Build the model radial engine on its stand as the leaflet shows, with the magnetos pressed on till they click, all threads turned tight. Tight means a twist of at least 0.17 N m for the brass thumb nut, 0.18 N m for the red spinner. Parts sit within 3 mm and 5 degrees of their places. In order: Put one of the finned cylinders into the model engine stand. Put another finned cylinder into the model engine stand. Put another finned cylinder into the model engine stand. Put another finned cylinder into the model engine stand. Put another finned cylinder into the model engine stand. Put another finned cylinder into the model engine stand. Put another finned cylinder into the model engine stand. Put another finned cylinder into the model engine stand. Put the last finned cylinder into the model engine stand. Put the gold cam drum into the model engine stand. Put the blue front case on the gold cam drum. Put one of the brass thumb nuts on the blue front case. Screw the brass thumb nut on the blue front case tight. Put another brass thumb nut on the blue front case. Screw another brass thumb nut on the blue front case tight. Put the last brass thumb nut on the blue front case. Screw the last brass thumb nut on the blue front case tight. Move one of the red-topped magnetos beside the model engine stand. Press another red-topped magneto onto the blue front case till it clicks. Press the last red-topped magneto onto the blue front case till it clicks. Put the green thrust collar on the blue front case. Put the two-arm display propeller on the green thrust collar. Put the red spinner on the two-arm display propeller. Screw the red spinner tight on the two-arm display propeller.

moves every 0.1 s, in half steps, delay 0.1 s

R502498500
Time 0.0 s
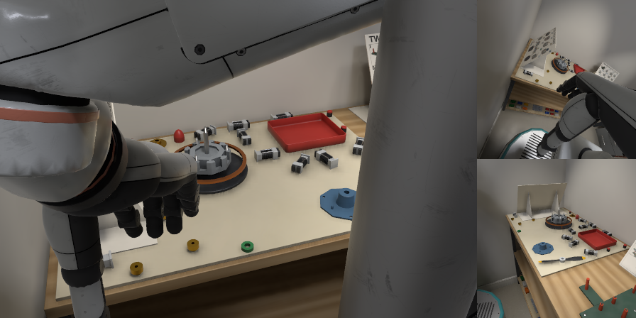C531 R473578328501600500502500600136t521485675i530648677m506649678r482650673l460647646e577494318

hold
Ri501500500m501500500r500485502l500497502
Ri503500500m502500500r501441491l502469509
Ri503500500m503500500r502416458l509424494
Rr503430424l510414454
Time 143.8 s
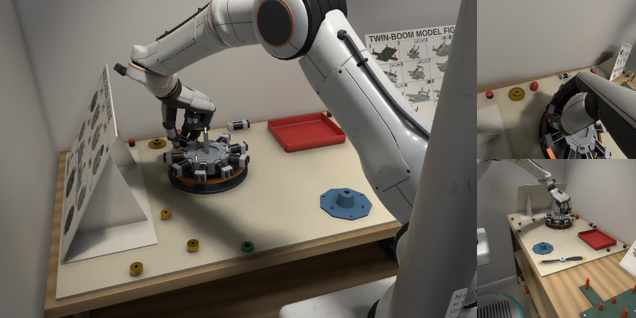C531 R460633502487599509558500581019t520547676i533587677m509587678r486561579l469559572e522530399

hold
hold
R502504498502500498500
R502512498502500496500t503524492m499490496
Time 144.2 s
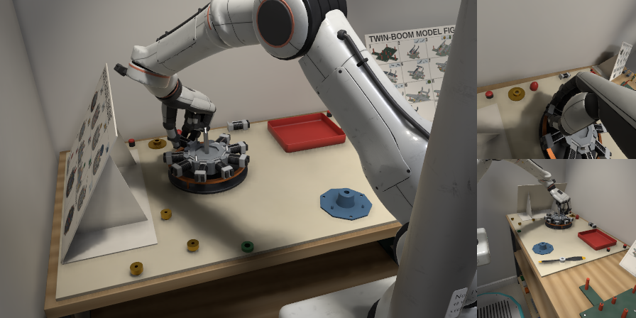C531 R460634502487599509558500581019t520547676i533587677m509587678r486561579l469559572e522530399

R502512498
R502510498500500498500
R502506498
R502502498498500498500
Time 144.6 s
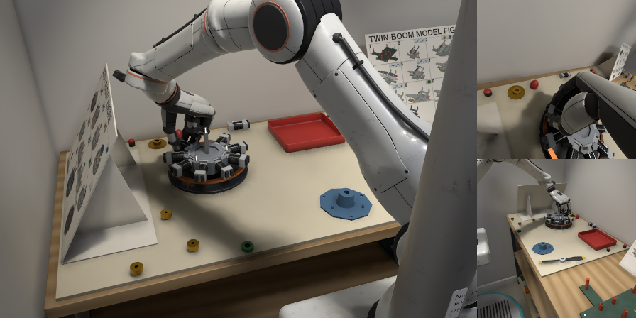C531 R460636502489599510558498581019t521547676i533587677m508587677r486561579l469559572e521531400

R502498498
hold
R502498498
hold
Rt502518494i499489497m500492497
Rt501506498i500496499m500497499
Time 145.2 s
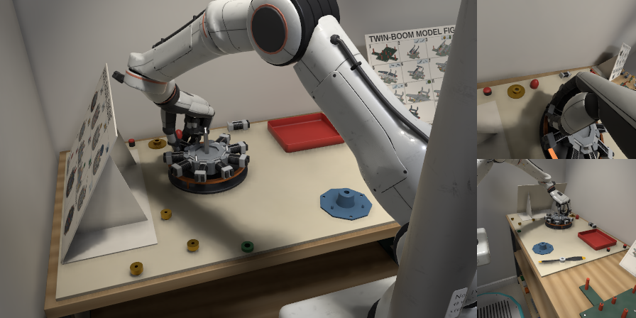C531 R460637502490599509558498581019t521547676i533587677m508587677r486561579l469559572e520532401

Rt500499500i500501500m500501500
Rt500499500i499501500m500501500
Rt500499500i499502500m500502500
Rt500498500i500502500m500502500
Rt500494500i500506500m500506500r500499502l500499502
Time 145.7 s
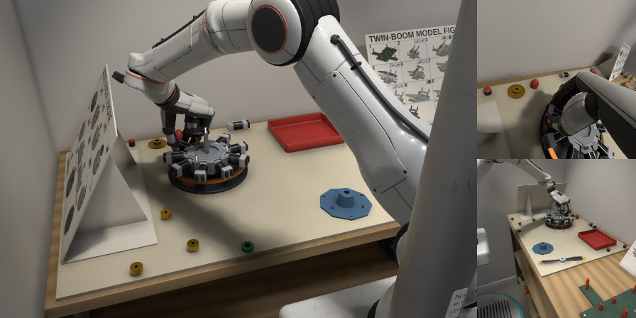C531 R460637502490599509558498581023t521545676i533589678m509589678r486561579l469559572e520532400

Rt500494500r500496504
Ri500503500r500498509l501497507
Rt501498500r500499506l501498505
R502494500r500500504l502497505
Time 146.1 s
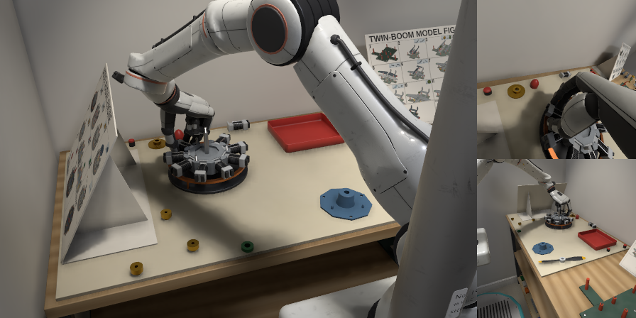C531 R460637502490599509558498581035t520539676i533595678m509595678r486557584l469557575e520532400

R502476498r500500503l501498504
R506458502t500500501
R521452519502498498500r500500503l500500503
R538460540502498494500i500501500r500500503
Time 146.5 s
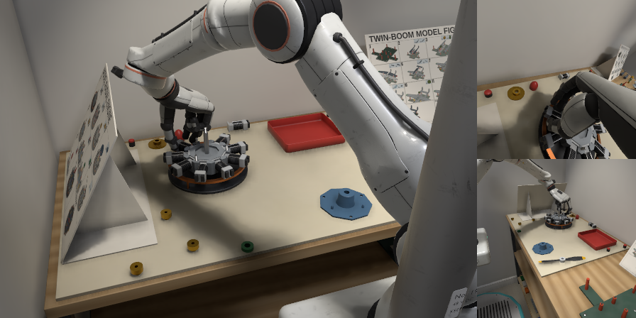C531 R461632502490599509558498581036t521538676i533595678m509595678r486557590l470554582e521531400

R555480559502496490500r500500503l500501502
R567496573505494488500
R574504582505492488500
R574506582507492488500
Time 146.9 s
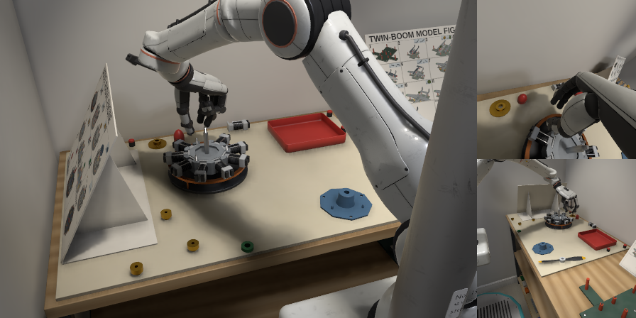C531 R472628515496599511555493583036t521538677i533595678m509595678r486557593l469555584e525532404

R574506580507494488500
R569506573507494488500
R563504567508494490500
R553502559508494492500
